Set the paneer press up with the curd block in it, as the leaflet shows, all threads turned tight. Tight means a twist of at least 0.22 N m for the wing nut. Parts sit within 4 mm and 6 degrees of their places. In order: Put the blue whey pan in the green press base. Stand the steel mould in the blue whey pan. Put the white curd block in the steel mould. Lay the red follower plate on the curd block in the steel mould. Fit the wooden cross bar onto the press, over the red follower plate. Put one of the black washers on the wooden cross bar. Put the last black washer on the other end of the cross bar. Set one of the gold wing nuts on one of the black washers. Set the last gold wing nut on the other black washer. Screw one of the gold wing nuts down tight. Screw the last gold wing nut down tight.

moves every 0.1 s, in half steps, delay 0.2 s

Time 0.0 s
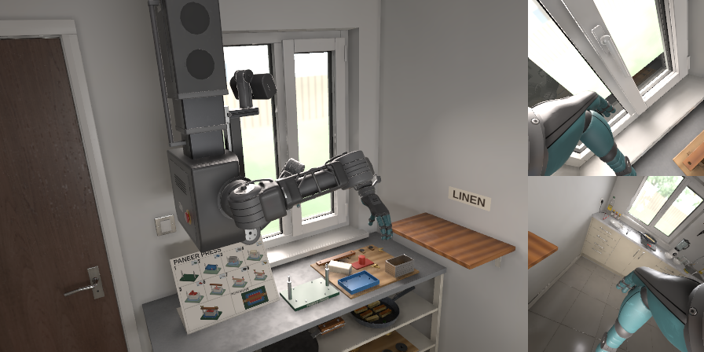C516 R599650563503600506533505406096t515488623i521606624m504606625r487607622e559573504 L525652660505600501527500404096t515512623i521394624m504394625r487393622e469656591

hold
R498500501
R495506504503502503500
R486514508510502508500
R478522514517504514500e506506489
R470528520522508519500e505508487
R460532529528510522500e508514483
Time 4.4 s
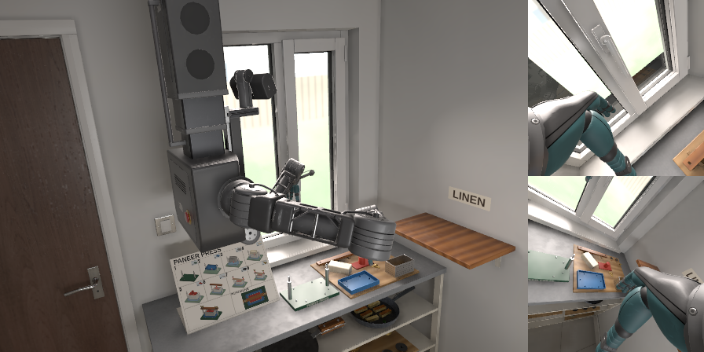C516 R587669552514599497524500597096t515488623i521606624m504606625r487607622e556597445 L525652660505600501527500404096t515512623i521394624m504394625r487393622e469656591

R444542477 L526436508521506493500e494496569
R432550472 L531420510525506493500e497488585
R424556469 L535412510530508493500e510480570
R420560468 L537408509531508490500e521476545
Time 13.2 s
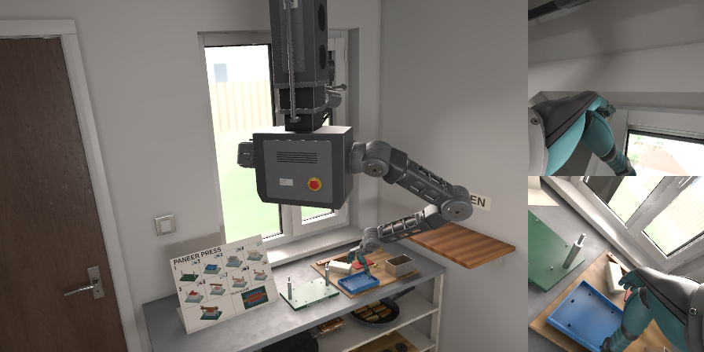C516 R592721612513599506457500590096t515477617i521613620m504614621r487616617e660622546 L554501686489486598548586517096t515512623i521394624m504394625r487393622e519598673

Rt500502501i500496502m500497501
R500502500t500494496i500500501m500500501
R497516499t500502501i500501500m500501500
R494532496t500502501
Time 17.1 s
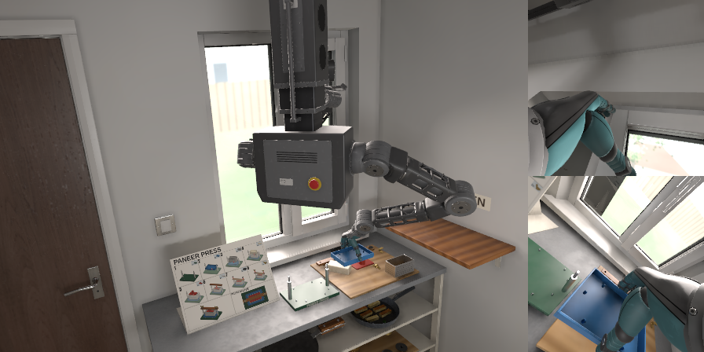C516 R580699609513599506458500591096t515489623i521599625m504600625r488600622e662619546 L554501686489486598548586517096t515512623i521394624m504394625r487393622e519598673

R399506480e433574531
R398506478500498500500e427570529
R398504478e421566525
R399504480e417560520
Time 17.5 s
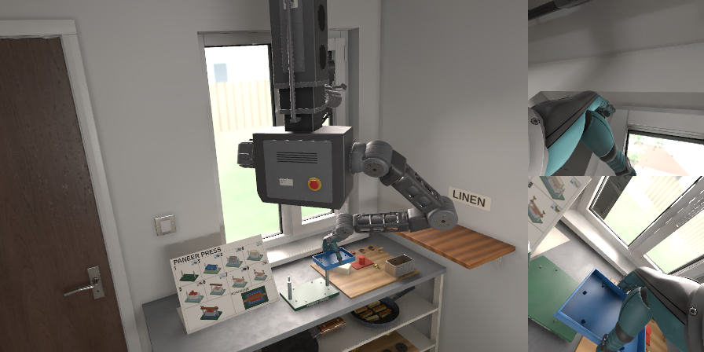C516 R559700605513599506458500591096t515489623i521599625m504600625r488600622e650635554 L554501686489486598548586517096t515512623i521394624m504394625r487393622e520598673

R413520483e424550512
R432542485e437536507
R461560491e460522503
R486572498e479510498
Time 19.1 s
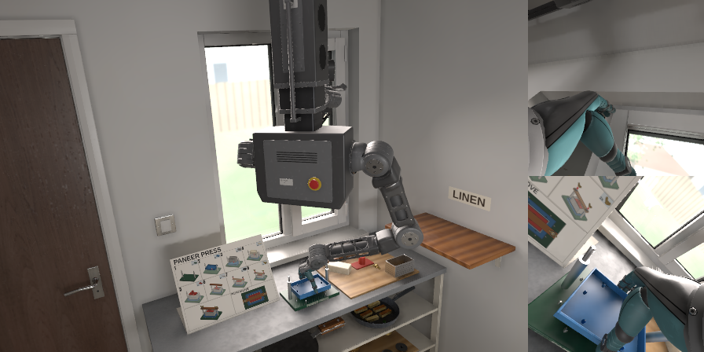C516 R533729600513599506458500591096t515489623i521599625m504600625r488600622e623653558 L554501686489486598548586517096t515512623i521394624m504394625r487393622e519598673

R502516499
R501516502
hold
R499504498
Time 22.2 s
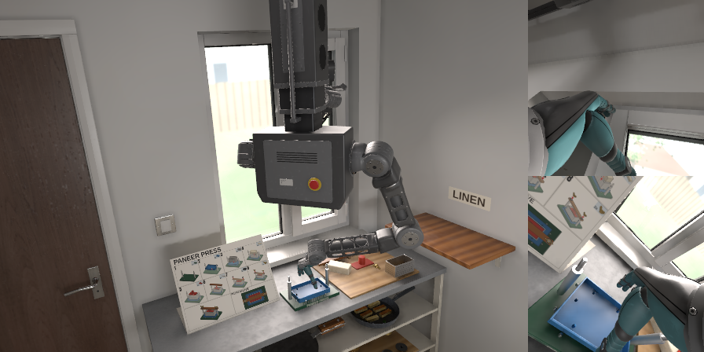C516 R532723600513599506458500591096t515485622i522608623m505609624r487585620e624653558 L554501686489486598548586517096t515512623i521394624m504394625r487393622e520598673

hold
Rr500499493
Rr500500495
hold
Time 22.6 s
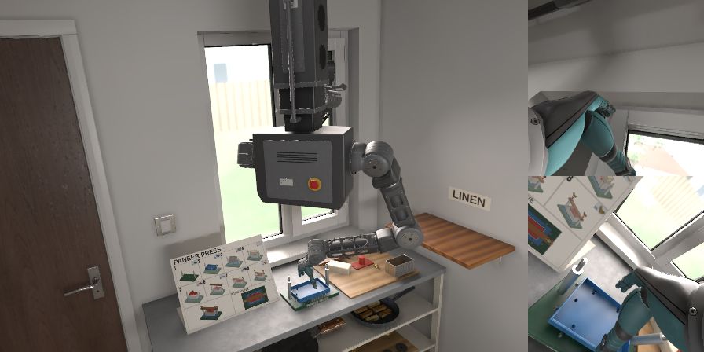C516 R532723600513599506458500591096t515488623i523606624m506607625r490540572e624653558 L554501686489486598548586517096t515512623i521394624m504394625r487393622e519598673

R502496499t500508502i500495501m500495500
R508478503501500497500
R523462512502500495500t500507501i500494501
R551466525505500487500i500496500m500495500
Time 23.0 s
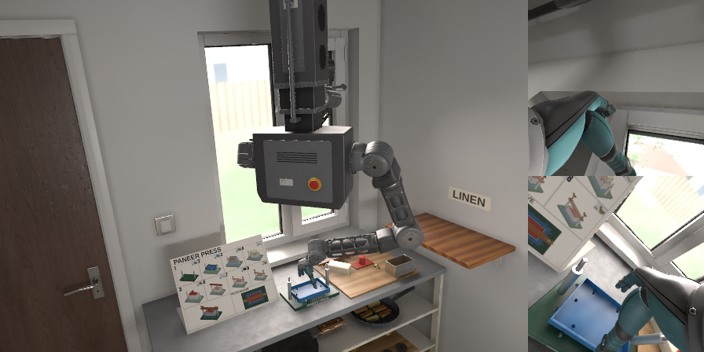C516 R532723600513599506458500591096t515489623i523604625m506605625r490540566e624653558 L554501686489486598548586517096t515512623i521394624m504394625r487393622e519598673

R578480537509500481500t500501500i500499500m500499500e543476511
R592488544510500478500t500509501i500496500m500495500r500500499e550470513
R596488546512500477500t499500500i501500500m500498500r500501500e548470509
R597490544512502477500t500498500e546470505
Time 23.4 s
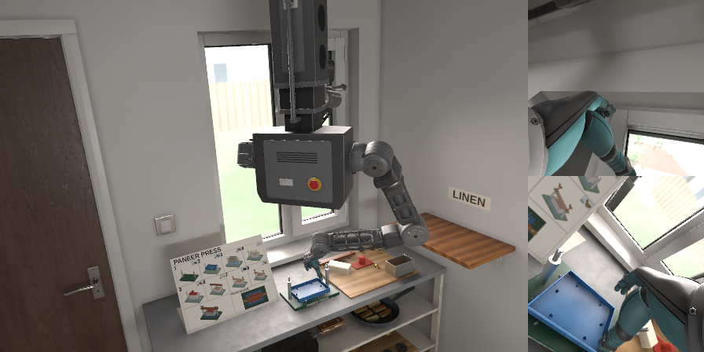C516 R543716605522597510458500591087t515496624i523598626m506599625r490540566e631649559 L554501686489486598548586517096t515512623i521394624m504394625r487393622e519598673

R597490544511502475500i500501500r500500501e544470504
R595490545511502475500e541468503
R595490545510500478500
R596492542510500478500
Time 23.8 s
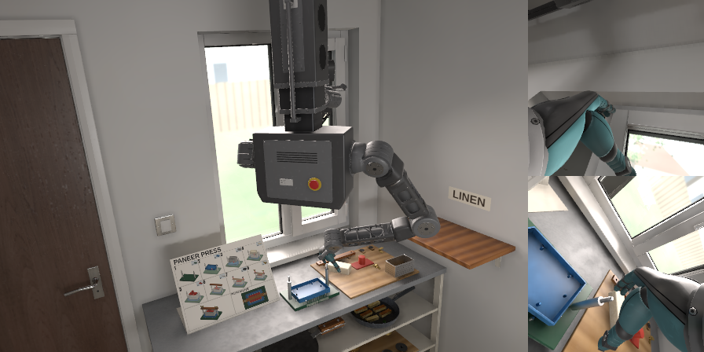C516 R564714615538591517459500591086t515496625i524597626m506597625r490541566e641643560 L554501686489486598548586517096t515512623i521394624m504394625r487393622e519598673

R599494538508500479500
R602498531508502483500
R607502524506502489500e544456485
R607508513503500492500e544452480
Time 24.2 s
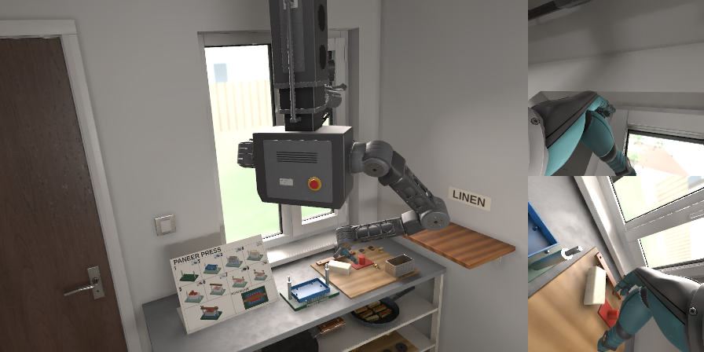C516 R586712624552582523459500591086t515496625i523597626m506597625r490540566e649635559 L554501686489486598548586517096t515512623i521394624m504394625r487393622e519598673

R607512508e540450473
R609516503e536450468
R608516501e530454469
R604516501e524460471
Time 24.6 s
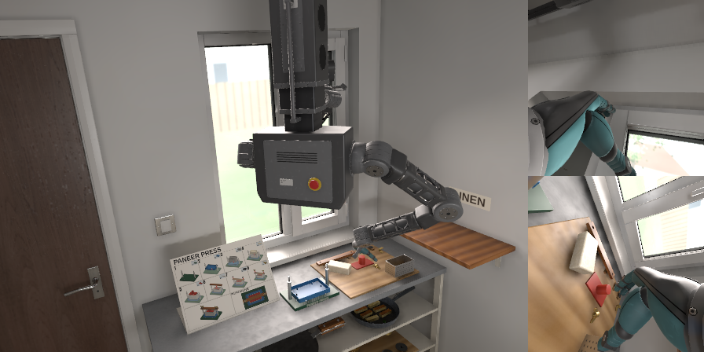C516 R609713628558578525460500592086t515496625i523597626m506597625r490540566e658625555 L554501686489486598548586517096t515512623i521394624m504394625r487393622e519598673

R595514501e520466476
R575510501e513474481
R553508500e508484488
R526504499e502494495
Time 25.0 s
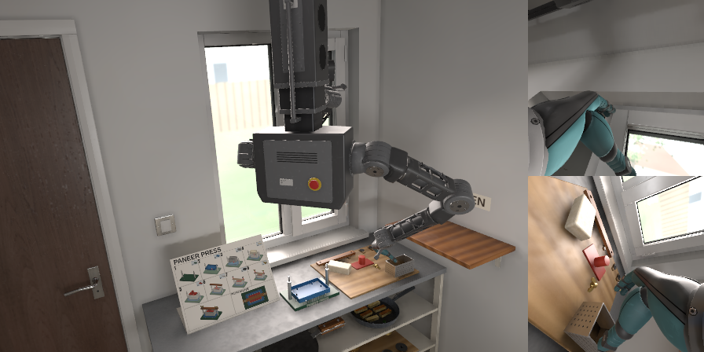C516 R631716629558578525460500592086t515496625i523597626m506597625r490540566e664616549 L554501686489486598548586517096t515512623i521394624m504394625r487393622e519598673

Re502496499
R500500500
hold
R501504502
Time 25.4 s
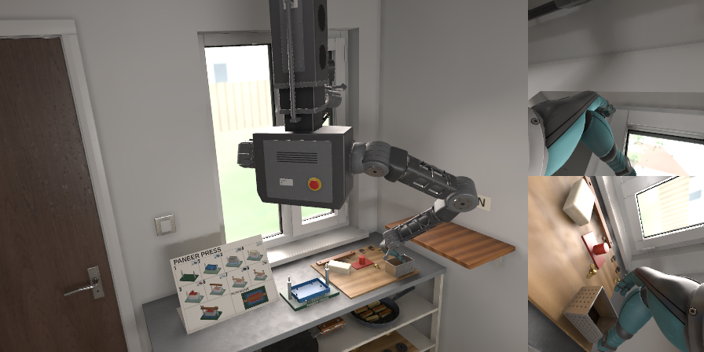C516 R639717628557578525460500592086t515496625i523597626m506597625r490540566e665614547 L554501686489486598548586517096t515512623i521394624m504394625r487393622e519598673

R507518506
R514532511
R518538511
R520538511500498500500
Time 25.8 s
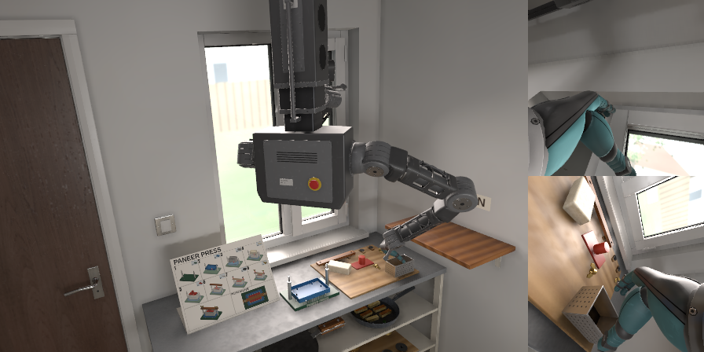C516 R639719629558578525460500592086t515496625i523597626m506597625r490540566e665615548 L554501686489486598548586517096t515512623i521394624m504394625r487393622e519598673

R519534509
R517526508
R509514505
hold
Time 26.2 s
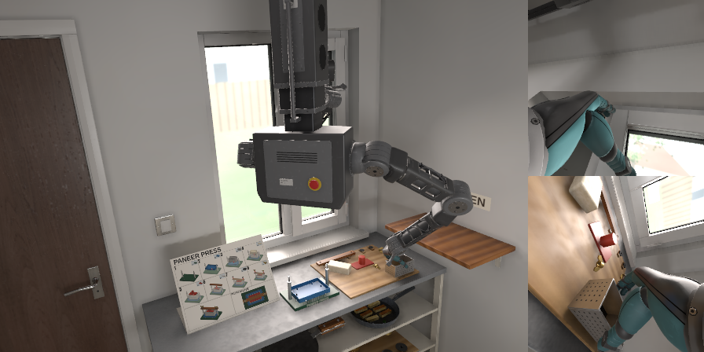C516 R643726631558578525459500591086t515496625i523597626m506597625r490540566e662619550 L554501686489486598548586517096t515512623i521394624m504394625r487393622e519598673

hold
Rm500499500
Rt500511500i500489500m500488500
hold
Rt500510500i500490500m500488500
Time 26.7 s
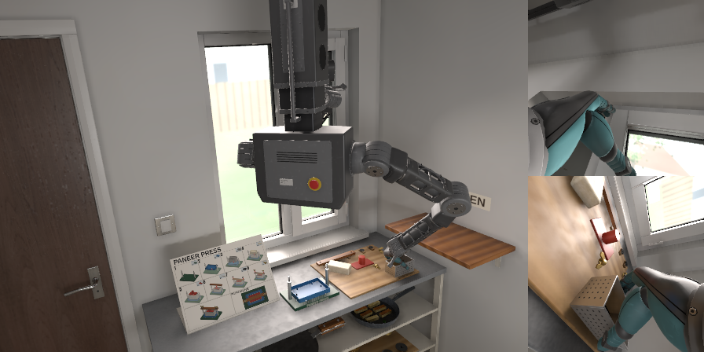C516 R645729632557578526459500591086t515496625i523597626m506597625r490540566e662620551 L554501686489486598548586517096t515512623i521394624m504394625r487393622e519598673

Rt500509500i500490500m500495500
Rt500500499i500496500m501500500
Rt500499500i500502500m500499500
Rt500511500i500497500m500493499r500500498
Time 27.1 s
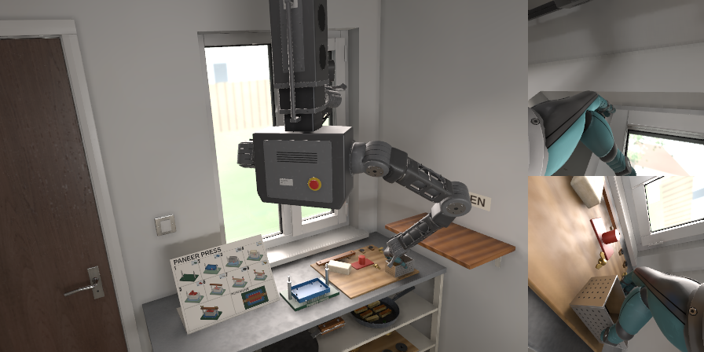C516 R645729632557578526459500591063t515507625i524584626m506585626r490540566e662620551 L554501686489486598548586517096t515512623i521394624m504394625r487393622e519598673

Rt501524498i499491499m500488497r500500497
Rt501529497i499486499m500486497r500500497
Rt501528496m500486497r500500497
Rt501530495i499485498m499483496r500500497
R500500500r500500497
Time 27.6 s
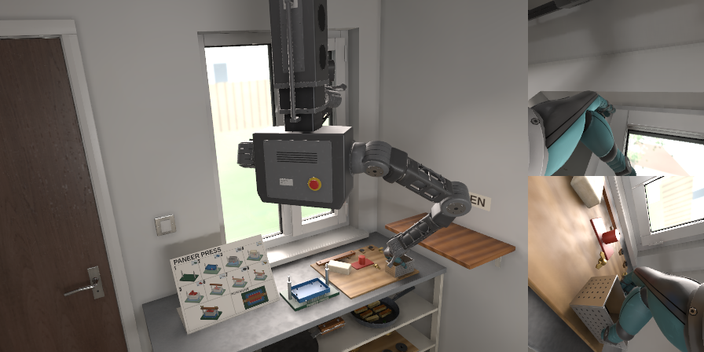C516 R645729632557578525459500591061t515508625i524584626m506584625r490540563e662620551 L554501686489486598548586517096t515512623i521394624m504394625r487393622e519598673

Rr500500497
Rm500484497r500501497
R500492500
R500478500
R491464500r500501498
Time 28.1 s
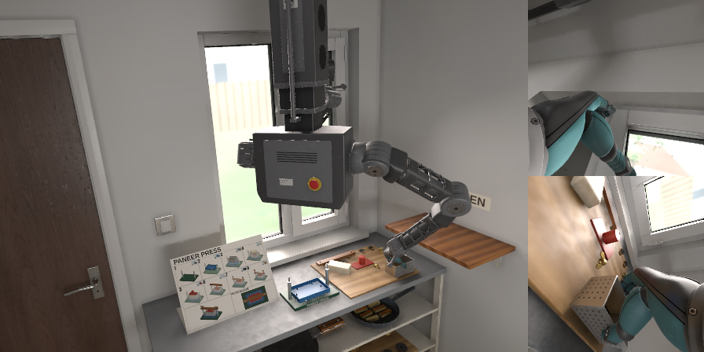C516 R645729632557578525459500591060t515508625i524583625m506583625r490541559e662620551 L554501686489486598548586517096t515512623i521394624m504394625r487393622e519598673

R476454500
R453444499e511480495
R436436499e509484500
R420438493e503494501
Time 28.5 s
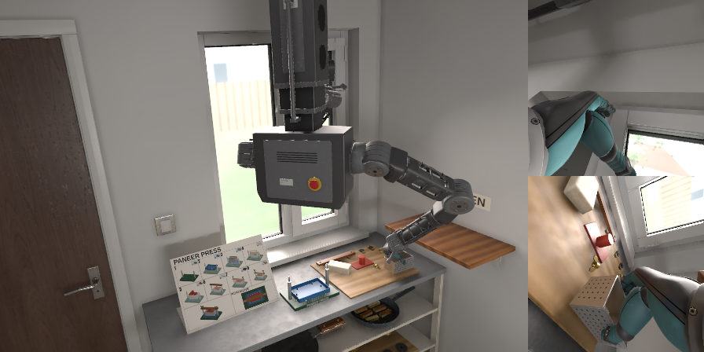C516 R642722632557578525459500591060t515508625i524583625m506583625r490542557e664617549 L554501686489486598548586517096t515512623i521394624m504394625r487393622e519598673

R409448484e495508504
R403462476e489520509
R402472472e483530512
R401474470e478538514
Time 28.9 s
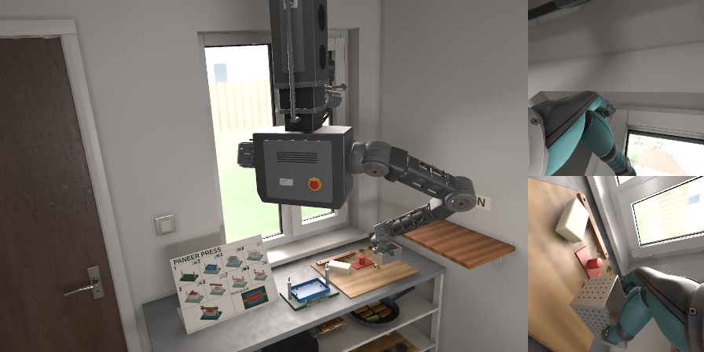C516 R626709630557578525459500591060t515508625i524583625m506583625r490542556e664615549 L554501686489486598548586517096t515512623i521394624m504394625r487393622e519598673

R402476468e475542518
R402476468
R401476470
R401476470
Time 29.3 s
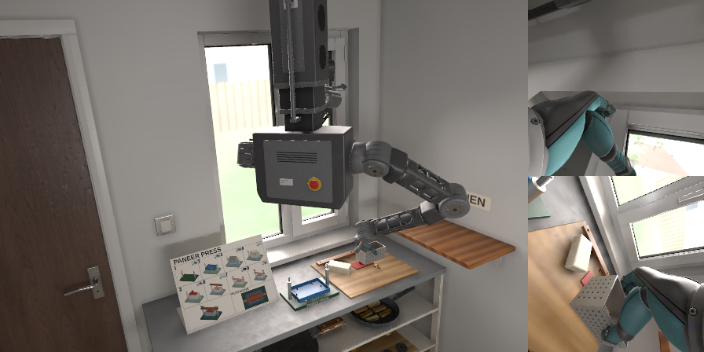C516 R605704623557578525459500591060t515508625i524583625m506583625r490542556e660623552 L554501686489486598548586517096t515512623i521394624m504394625r487393622e519598673

R400476469e449556523
R400474469e442556527
R401474470500498500500e436556523
R402476468e428556520
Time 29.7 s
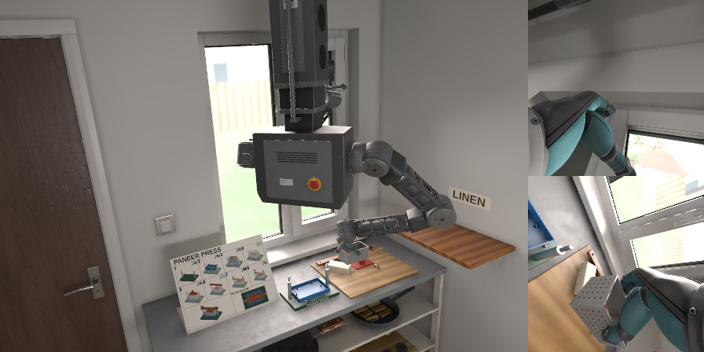C516 R586699617557578525459500591060t515508625i524583625m506583625r490542556e650635557 L554501686489486598548586517096t515512623i521394624m504394625r487393622e519598673

R402476468e420554517
R401476470e414550515
R401476470e408548505
R403480470e402546472
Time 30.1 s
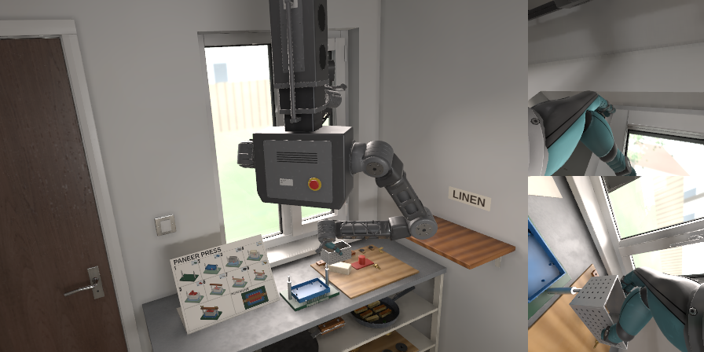C516 R565694611557578526459500591060t515508625i524583625m506583625r490542556e635647561 L554501686489486598548586517096t515512623i521394624m504394625r487393622e520598673

R402488468e398540441
R414514471500498500500e411528431
R435544479e436516452
R464568488e465508481
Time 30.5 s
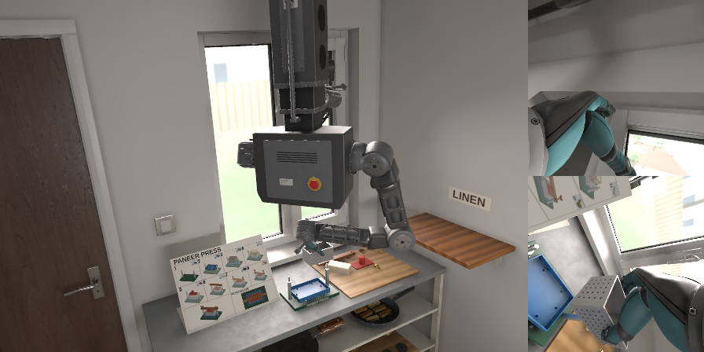C516 R541689603557578525459501591060t515508625i524583625m506583625r490542556e614656556 L554501686489486598548586517096t515512623i521394624m504394625r487393622e520598673

R484578494e485502496
R497582497e493500499
R499582498e494500501
R500572500
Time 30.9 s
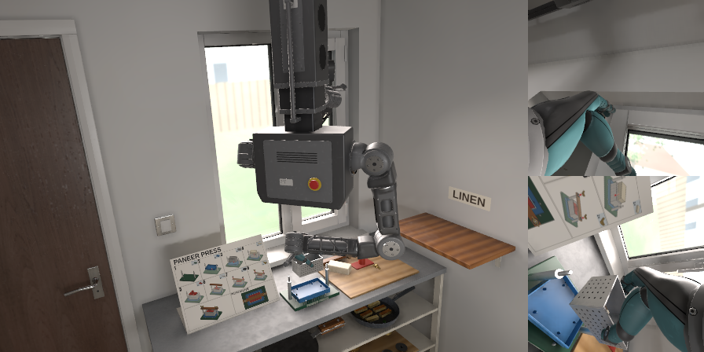C516 R531702600558577526458500591060t515508625i524583625m506583625r490542556e604659550 L554501686489486598548586517096t515512623i521394624m504394625r487393622e519598673

R500556500
R502534499
R500514500
hold
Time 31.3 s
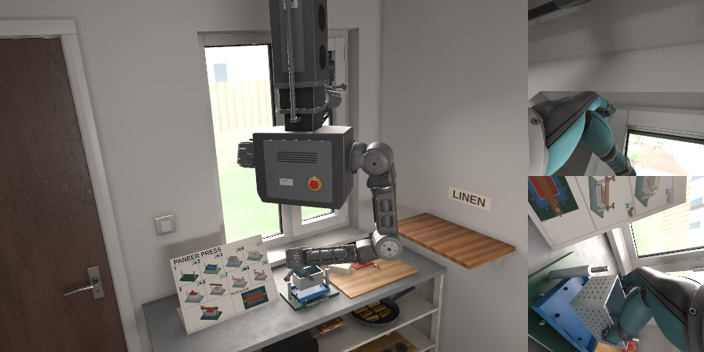C516 R531717600557578526458500591060t515508625i524583625m506583625r490542556e602659550 L554501686489486598548586517096t515512623i521394624m504394625r487393622e519598673

hold
hold
R502504499
R504510498
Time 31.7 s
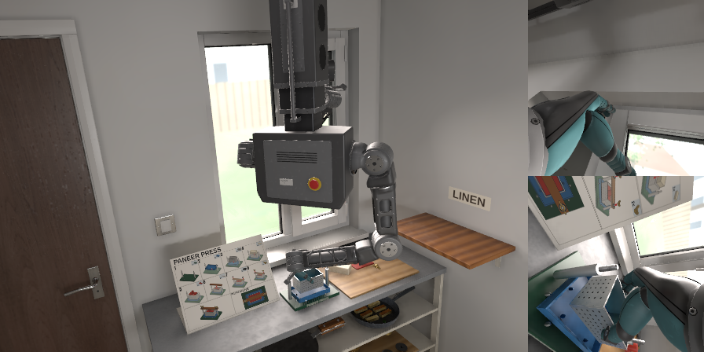C516 R531719600557578526458500591060t515508625i524583625m506583625r490542556e602659550 L554501686489486598548586517096t515512623i521394624m504394625r487393622e519598673

R502512499
R500514500499500498500
R500514500
R500514500
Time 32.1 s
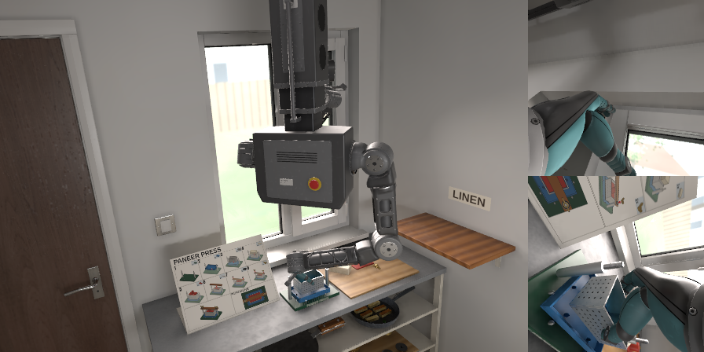C516 R531722600557578526458500591060t515508625i524583625m506583625r490542556e602659549 L554501686489486598548586517096t515512623i521394624m504394625r487393622e519598673

R502516499
R500516500
R500510500
hold
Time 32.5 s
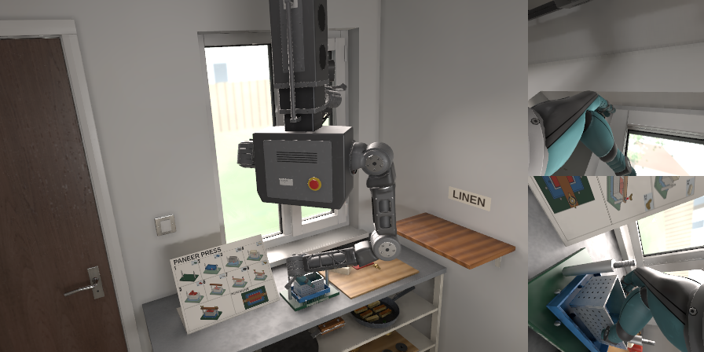C516 R532725600558577526458501591060t515508625i524583625m506583625r490542556e601659549 L554501686489486598548586517096t515512623i521394624m504394625r487393622e519598673

Rt503530495i499486499r500501499
hold
R500502500t502523497i499490499m499488498r500501500
Rt500508500i500496500m500496500r500500501
Rt500499500i500501500m500501500r500499501
Rt500497500i500503500m500503500
Rt500496500i500505500m500505500
Rt500492500i500510500m500510500r500499504
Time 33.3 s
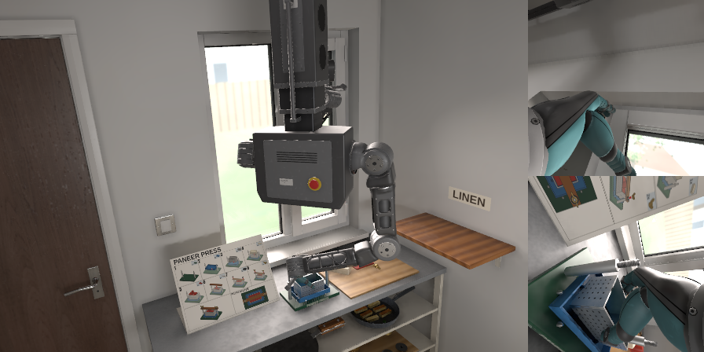C516 R532726600558577526458501591064t515506624i523584625m506584625r490542556e600659549 L554501686489486598548586517096t515512623i521394624m504394625r487393622e519598673

Rt500495500i500507500m500508500r500498506
Rt500498500m500504500r500498506
Rr500499505
Rr500500504
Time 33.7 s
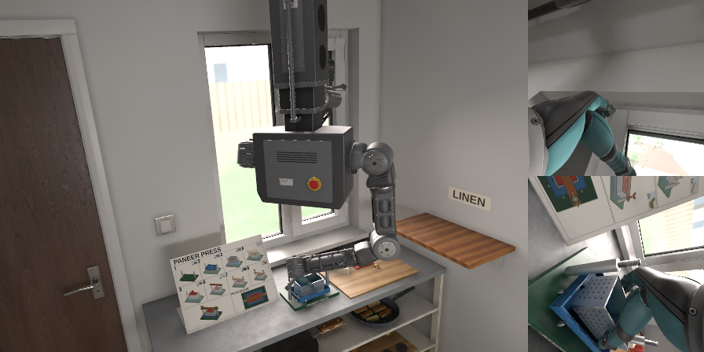C516 R532726600558577526458501591079t515499624i523593625m506593625r490541560e600659549 L554501686489486598548586517096t515512623i521394624m504394625r487393622e519598673

hold
hold
R500478500
R502456504e515498504
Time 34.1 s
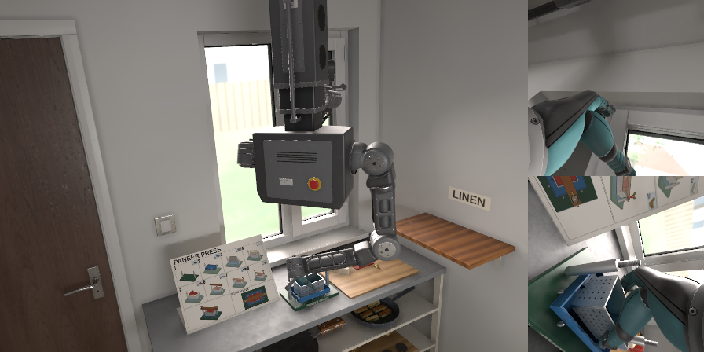C516 R532726600558577526458501591078t515500624i523593625m506593625r490540566e600659549 L554501686489486598548586517096t515512623i521394624m504394625r487393622e519598673

R512446517501508506500e522498505
R523446531500518513500e525498502
R531462539500524520500e524496500
R533480544503528521500e522496501
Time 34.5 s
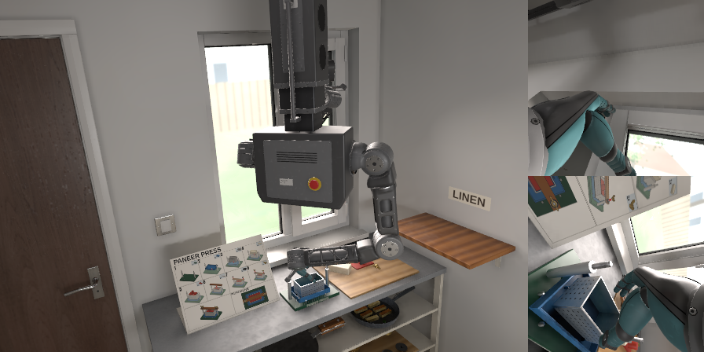C516 R533717602556579524462499592078t515500624i523593625m506593625r490540566e603659550 L554501686489486598548586517096t515512623i521394624m504394625r487393622e519598673

R537488547503528521500
R537490547501528522500
R537490547501528522500
R537492547501530522500
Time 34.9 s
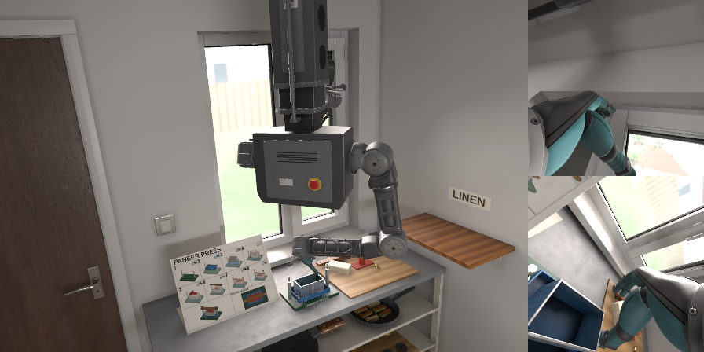C516 R540713611546588514482494598078t515500624i523593625m506593625r490540566e608658550 L554501686489486598548586517096t515512623i521394624m504394625r487393622e519598673

R537492547501530522500
R538490544503528521500e516496506
R536490545503528521500
R537490547501528522500
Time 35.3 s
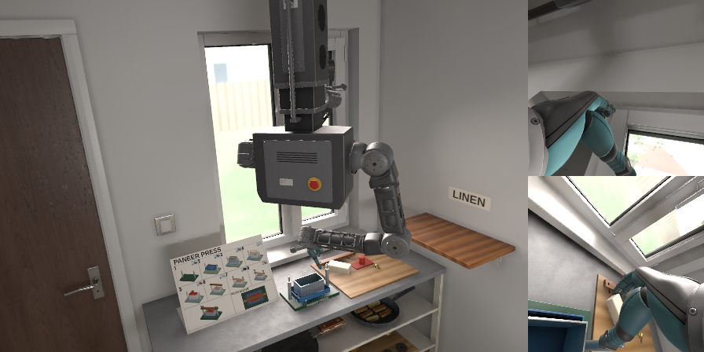C516 R548711621533594505505493600078t515500624i523593625m506593625r490540566e611657550 L554501686489486598548586517096t515512623i521394624m504394625r487393622e519598673

R537492547501528522500
R539492546501528522500
R538492544501528522500
R541492543503528521500
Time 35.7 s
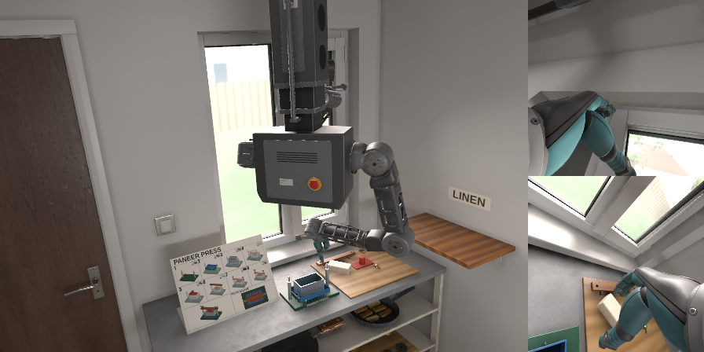C516 R554709629520598501524494597078t515500624i523593625m506593625r490540566e613657551 L554501686489486598548586517096t515512623i521394624m504394625r487393622e519598673

R556494540502526519500e521494503
R573502535501522517500e535490499
R579520523502514510500e540486491
R569538506
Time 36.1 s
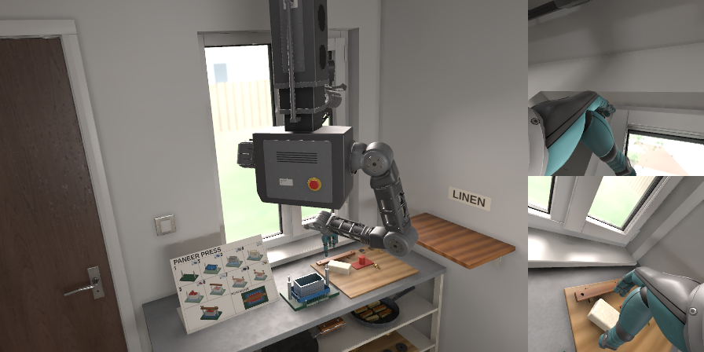C516 R565708640503600500546499589078t515500624i523593625m506593625r490540566e615656551 L554501686489486598548586517096t515512623i521394624m504394625r487393622e519598673

R541546499500500500500
R517542499
R500526500
hold
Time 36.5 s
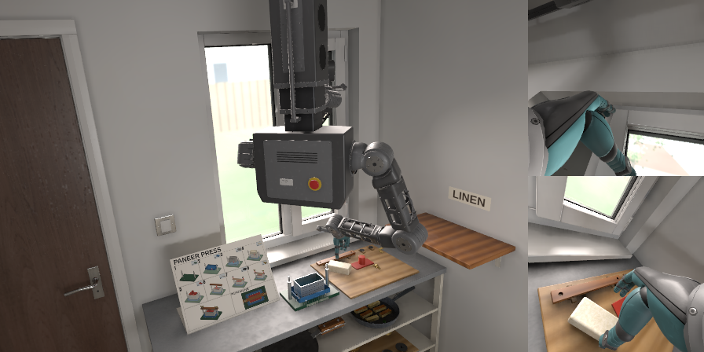C516 R577715642500600500549500587078t515500624i523593625m506593625r490540566e622653549 L554501686489486598548586517096t515512623i521394624m504394625r487393622e519598673

hold
hold
hold
R499518503t500501500
R497538503t500510501i500495501m500496500r500500499
